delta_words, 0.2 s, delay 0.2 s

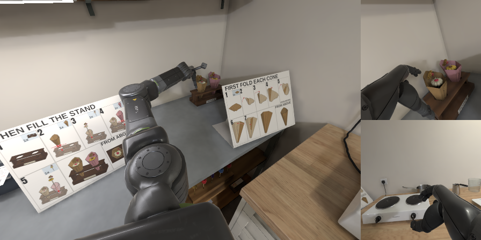R 435 238 -323, 15 58 80, 90 -41 13, 63, tips 15 8 125, 24 85 125, 6 85 125, -10 41 66, -22 39 60. L 75 326 857, 32 84 44, 5 45 -89, 96, tips 16 13 123, 24 -106 124, 6 -106 125, -10 -40 66, -22 -39 60. Base. Head 75 36. Camera 522, -3 60 80, 100 6 0

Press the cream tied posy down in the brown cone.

R right 0 tipaway 0 close 1t500500500i500500500m500500500r500500500l500500500 L right 42 up 3 away 16 tipaway 4 cw 3 tipleft 15i500501500m500499500r500500500l500500500 B500500500
